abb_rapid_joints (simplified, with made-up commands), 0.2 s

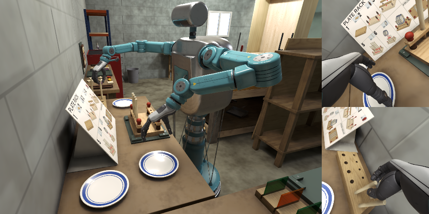R joints 100 56 -95 85 94 -49 -4, 602 -301 175, 0 0 -100, 86 52 0, 24, tips 15 27 124, 24 66 125, 7 67 125. L joints 34 94 -48 134 44 -48 61, 401 369 105, 0 0 -100, -100 0 0, 96, tips 15 12 123, 21 -106 124, 4 -106 125. Torso joints 287. Base. Camera 605 1008 516, -30 -87 -39, -95 32 1
T_ROB_R: MoveAbsJ [99.7,56.1,-95.2,84.5,93.6,-49.3,-3.7], v10, fine, tool0;
T_ROB_R: g_MoveTo 24.3;
T_ROB_R: Set_thumb [14.5,27.2,124.3];
T_ROB_R: Set_index [23.6,66.2,125.2];
T_ROB_R: Set_middle [6.8,66.6,124.8];
T_ROB_L: MoveAbsJ [34.1,94.4,-48.2,133.8,43.5,-48.1,61.0], v10, fine, tool0;
T_ROB_L: g_MoveTo 96.0;
T_ROB_L: Set_thumb [15.2,12.0,123.1];
T_ROB_L: Set_index [21.2,-105.7,124.2];
T_ROB_L: Set_middle [4.1,-106.2,125.3];
Set_torso [287.4];
Set_base [0.0,0.0,0.0];

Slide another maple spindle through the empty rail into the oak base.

T_ROB_R: MoveAbsJ [99.2,56.1,-95.3,84.6,93.2,-48.7,-3.6], v30, fine, tool0;
T_ROB_R: g_MoveTo 23.8;
T_ROB_R: Set_thumb [14.7,27.1,124.3];
T_ROB_R: Set_index [23.4,65.9,125.2];
T_ROB_R: Set_middle [6.9,66.7,124.8];
Set_base [0.0,0.1,0.0];
